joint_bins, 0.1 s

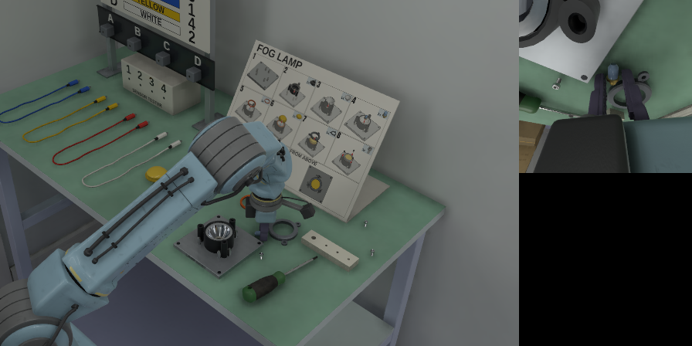R joints 25 51 37 95 -54 56 -120, 612 -14 816, 0 0 -100, 72 69 0, 20. Torso joints 460. Base. Camera -241 -696 1807, 62 51 -60, 66 -75 5

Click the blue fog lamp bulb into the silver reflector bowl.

128 128 128 128 128 128 128 44 128 128 128 128
